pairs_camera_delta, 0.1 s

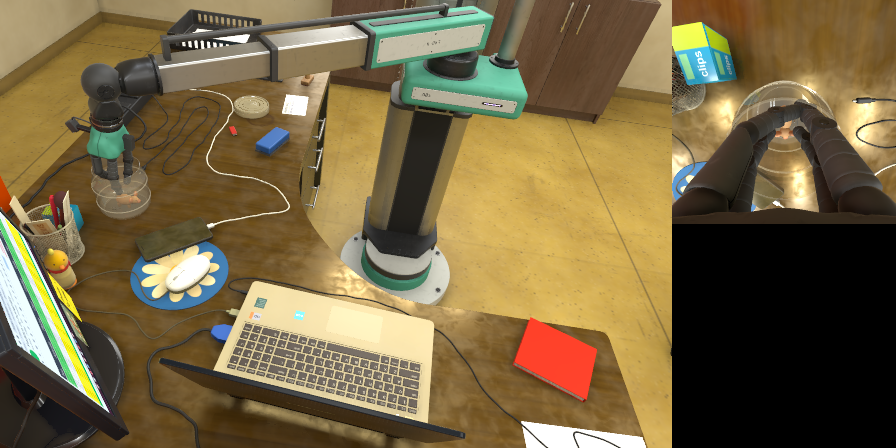R -509 -102 1080, -22 70 68, 15 -67 73, 0, tips 18 12 140, 18 20 157, -18 19 155, -18 -19 155. Camera 1536, 9 -73 -68

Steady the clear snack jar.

position x=-2 y=+18 z=+17 rotation rx=+0.1 ry=-0.3 rz=+0.3 thumb thumb_x=+0 thumb_y=+4 thumb_z=-3 index index_x=+0 index_y=-11 index_z=-2 middle middle_x=+0 middle_y=+2 middle_z=+0 ring ring_x=+0 ring_y=-2 ring_z=+0
